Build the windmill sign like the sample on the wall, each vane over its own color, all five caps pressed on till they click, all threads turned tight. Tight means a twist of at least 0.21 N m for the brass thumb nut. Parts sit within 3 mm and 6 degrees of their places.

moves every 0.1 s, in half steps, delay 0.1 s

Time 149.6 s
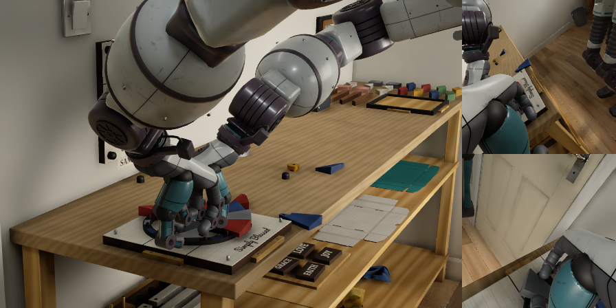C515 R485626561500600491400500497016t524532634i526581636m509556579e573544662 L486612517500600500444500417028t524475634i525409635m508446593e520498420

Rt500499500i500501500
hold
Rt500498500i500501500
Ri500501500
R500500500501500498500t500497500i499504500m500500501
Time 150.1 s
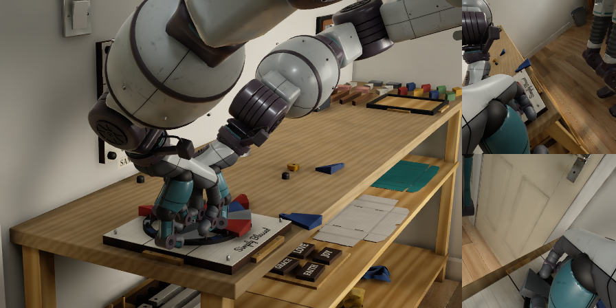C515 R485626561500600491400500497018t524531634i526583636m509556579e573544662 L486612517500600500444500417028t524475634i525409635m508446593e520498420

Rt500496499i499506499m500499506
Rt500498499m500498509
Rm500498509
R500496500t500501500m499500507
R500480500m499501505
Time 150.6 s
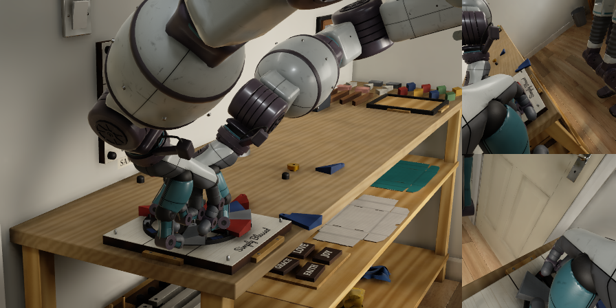C515 R485626561501600491400501497024t524527633i525589635m509554588e572544662 L486612517500600500444500417028t524475634i525409635m508446593e520498420

R501460508t500498500i500502500m500501503 L501500506500498500500
R502448537500504500500t500497500i500503500 L505496526500484500500
R505450572500510500500e526462551 L511492551501470498500
R507470596501512498500e539466558 L515496575503456500500
R506488603501512498500e543478556 L518506587502448501500
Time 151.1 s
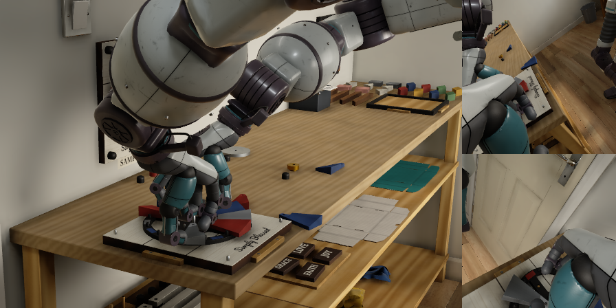C515 R485617568500600491400500500028t524525633i525591635m509555592e575539668 L487612522501600500453500412028t524475634i525409635m508446593e519498420

R505502595501512498500e543488549 L517510586502448501500
R504504579503510500500 L515510572503456500500
R503504565503508500500 L512506560504464501500
R503506558503506500500 L512506553503468502500
R504506556501508498500 L513506555503468502500
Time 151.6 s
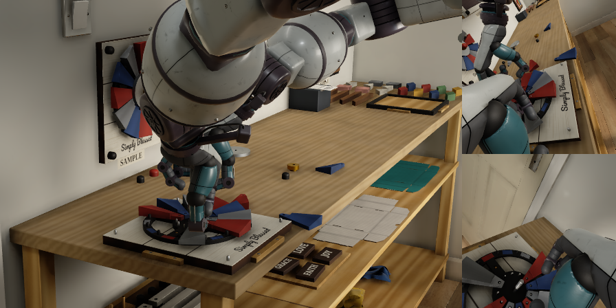C515 R486616591500600493400501509028t524525633i525592635m509555592e585535680 L491613542501600501491501400028t524475634i525409635m508446593e515501423

R503506558501508498500e524490524 L513506555502468501500
R503508558501508498500e523490523 L511506554502468501500
R502506560503506500500e526492522 L510506553502470501500
R504506556503506500500e527496521 L511508551502470501500
R504504561501508498500e527494521 L513506555502466501500
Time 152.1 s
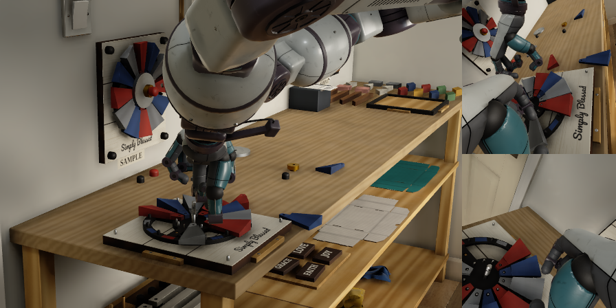C515 R487618605501600494401502516028t524525633i525592635m509555592e592534686 L494615555500600502519502402028t524475634i525409635m508446593e509507429

R505508569501510498500e530494523 L514508567502460501500
R504508584501510498500e536492528 L516510578502454501500
R505510592503510500500e539492528 L517510586503450502500
R506510603503512500500e542492530 L518510595502444504500
R507510609503514500500e544492529 L520512602502440504500
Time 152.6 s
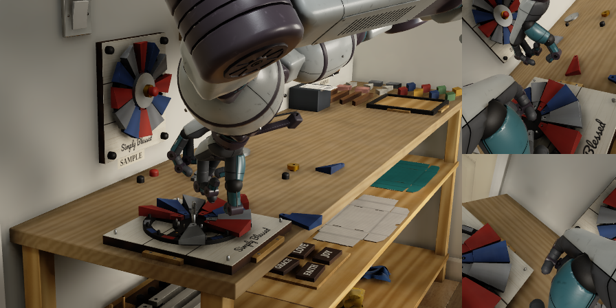C515 R488620624501600495403502523028t524525633i525592635m509555592e600532692 L498617573499600503552503415028t524475634i525409635m508446593e498520441

R507512612501514498500e543492526 L523514604500440503500
R507510609501514498500e540490523 L523512604500440503500
R507510609503514500500e535492520 L523514601499440504500e468606670
R507512609503514500500e534496518 L524518600498440503500e477596680
R506510613503514500500e532494517 L521516600498442503500e481568688
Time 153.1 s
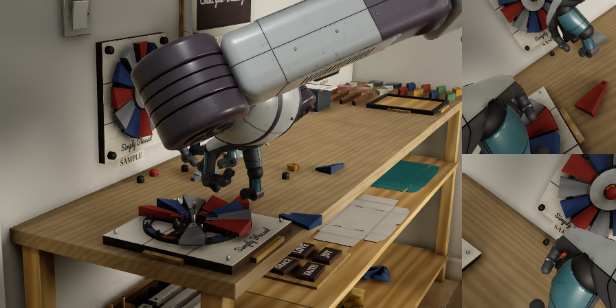C515 R489623652502600496406503535028t524525633i525592635m509555592e610530698 L502620598497600504588505452028t524475634i525409635m508446593e487548476

R508512617502514497500e529494515 L522528583498450503500e490542664
R510514624502514497500e527496514 L514536561498464503500e500532621
R506514606503512500500e521498509 L508530532498480503500e507524566
R505522575503510500500 L503518510
R502514537 L500502500
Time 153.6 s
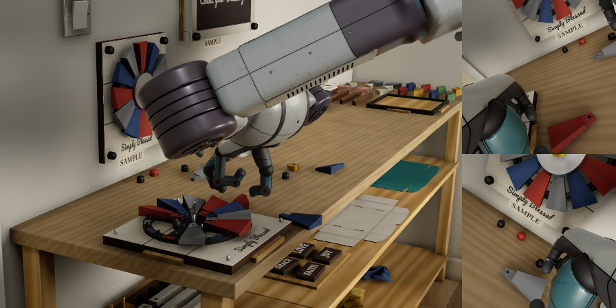C515 R491626682503600498411504546028t524525633i525592635m509555593e617529702 L506627617494600501599506488028t524475634i525409635m508446593e485560510

R500506513
hold
L500500500
hold
R494504488 L502502514
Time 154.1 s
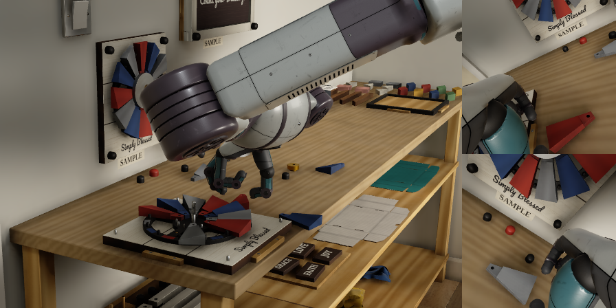C515 R491628687503600499412503548028t524525633i525592635m509555593e618530702 L506627616493600501599507488028t524475634i525409635m508446593e485560510

R485510473 L504506531498502499500
R482520468 L505516536
R484528478 L501526531500502500500
R491534485499500502500 L503534520501502498500
R496534492e491516493 L501532508e504508508
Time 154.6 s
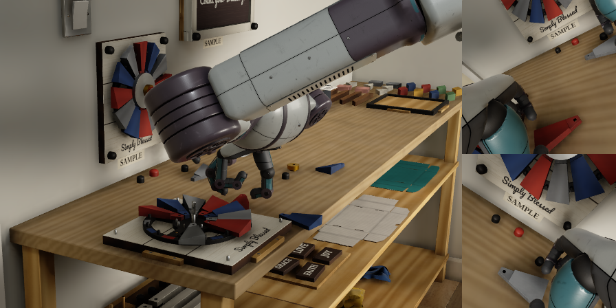C515 R488631682503600499412503548028t524525633i525592635m509555593e614533699 L507630623494600500599506487028t524475634i525409635m508446593e486562516

R500522497e494508495 L500522503
hold
hold
Rt500501500i500499500 Lt500499500i500501500
Rt500505500i500496501 Lt500495500i501505500
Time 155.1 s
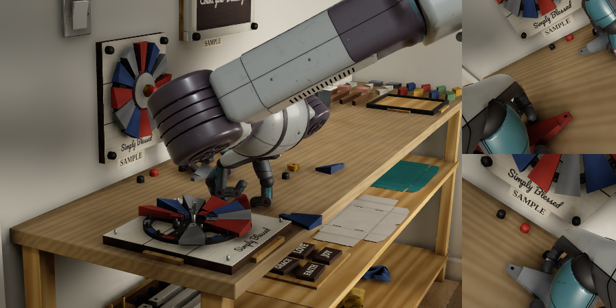C515 R488636680502600499412502548028t524525633i525592635m509555593e613535698 L507634624495600501599505486028t524475634i525409635m508446593e487563517

Rt500505500
Rt500505500i500495500 Lt500495500i501505500
Ri501495500 Li500505500
Ri501495500 Li500505500
Rt500498500i500499500 Li500502500
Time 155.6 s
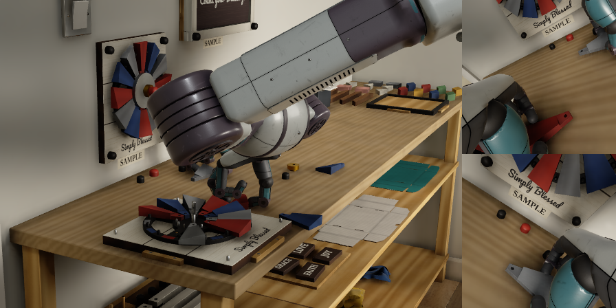C515 R488636680502600498412502548019t524531634i525585635m509555593e613535698 L507634624495600501599505486019t524470634i525416635m508446593e487564517

Rt500503498i500496498m500500499 Lt500497498i501505498m500500498
Rt501510497i501490496m500500496 Lt501490496i502510495m500501496
Rt502516494i503485493 Lt502484494i503516492
Ri503485494m500500496 Lm500500496
R499496502t502518493i503483493m500500496 L500494500t501482494i503518492m500500496
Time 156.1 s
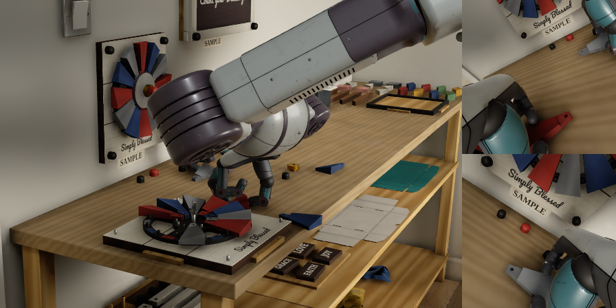C515 R488636680502600498412503548019t524530633i526584635m509555589e613535698 L507634624495600501599505486018t525469633i526416635m508447590e487563517

R500488500m500500496 L500488500m500500496
R500476500m500500496 L500476500m500500496
R500468500m500500496 L501470498
R499474502 L502474501t501482493i503518492m501500496
Rm500500496
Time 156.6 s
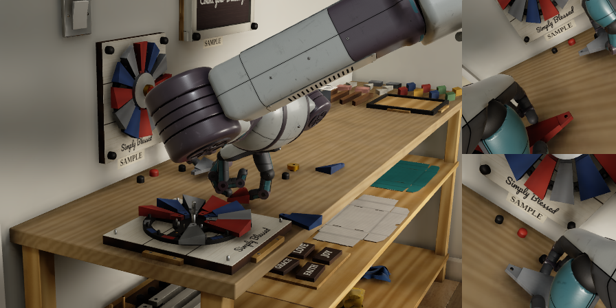C515 R487631680502600499412502548019t525531634i526584635m509555582e614533699 L507630624495600501599505486018t525469634i526416636m508446584e486562517

Lm500500497
R500502500 Lm500499498
L498498499
L498478496m500498498
L495450491500502500500e486474492
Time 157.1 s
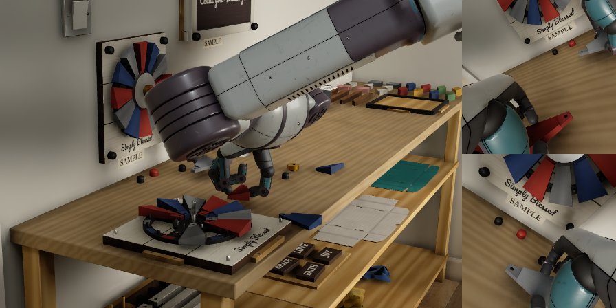C515 R487631680502600498412503548019t525531634i526584635m509555579e614533699 L507629624495600501599505486018t525469634i525417636m509445580e486562517

L484420475497506498500e477452474
L471404455495508496500e472438448
L459404435494510495500e473428421
L450414421492514494500e480424401
L443426410489516494500e487422386
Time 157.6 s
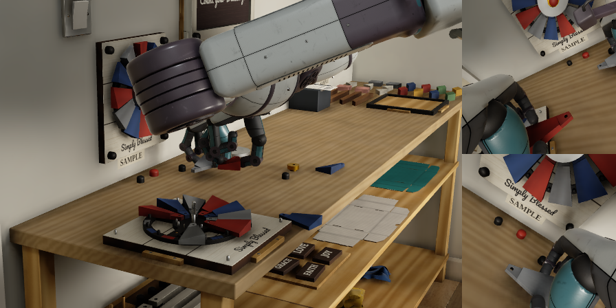C515 R488631680502600498412503548019t525531634i526584635m509555579e614533699 L501608614496600498598503480019t525469634i525417636m509444578e481550507

L439434405489516494500e497422379
L439446402488516493500e508426375
L438454404489516494500e519428373
L442474402489516494500
L443494403491516495500
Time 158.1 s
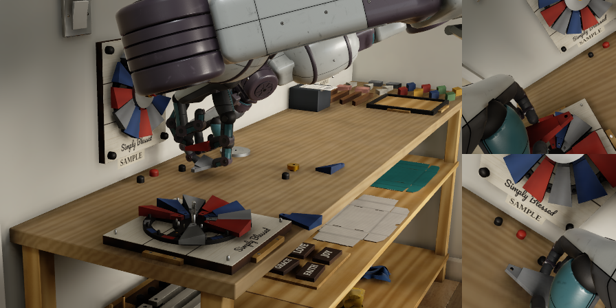C515 R487630680502600498412502548019t525531634i526584635m509555579e614533699 L486594589500599489594496465019t525469634i525417636m509444578e481531477

L453524411491512495500
L460546424492510497500
L474564439495508496500
L481572453497506498500
L488578463
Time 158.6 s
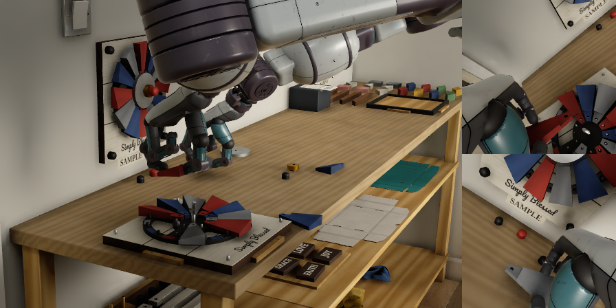C515 R488631680502600498412503548019t525531634i526584635m509555579e614533699 L476603569502598482590490457019t525469634i525417636m509444578e490523454

L494578472
L496570479e504508495
L498560486
L501538493499502502500
L501518496
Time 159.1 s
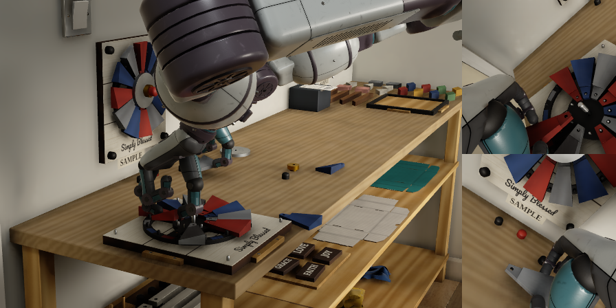C515 R488631680502600498412503548019t525531634i526584635m509555579e614533699 L475621563502598482589490456019t525469634i525417636m509444578e492525451

hold
hold
L502502501
L499504502
L499506502
hold
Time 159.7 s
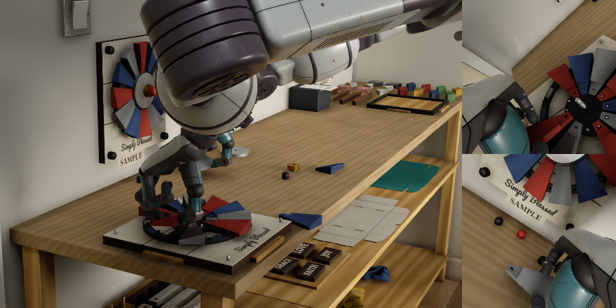C515 R488631680502600498412503548019t525531634i526584635m509555579e614533699 L475622563502598481589490455019t525469634i525417636m509444578e492526452

L502502501
hold
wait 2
L500504500
L500506500
L500506500
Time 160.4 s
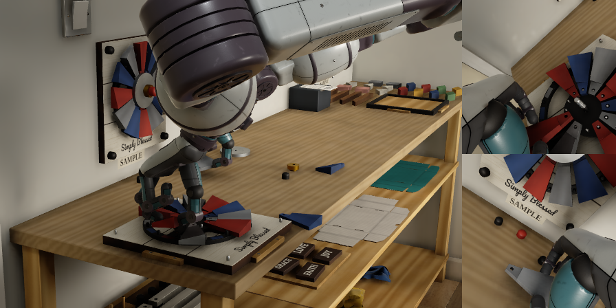C515 R488631680502600498412503548019t525531634i526584635m509555579e614533699 L475623563502598481589490455019t525469634i525417636m509444578e492527452

L500504500
L500506500
L500506500
hold
hold
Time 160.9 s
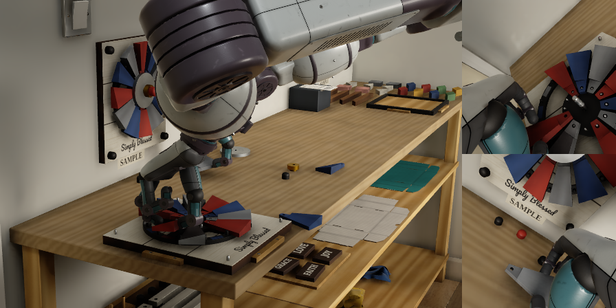C515 R488631680502600498412503548019t525531634i526584635m509555579e614533699 L475624563502598481589490455019t525469634i525417636m509444578e492527452

hold
R511492521500512500500 L500502500
R524482544500526500500e519490512 L500504500
R539472571500542500500e528486516
R546468584500552500500e531486516
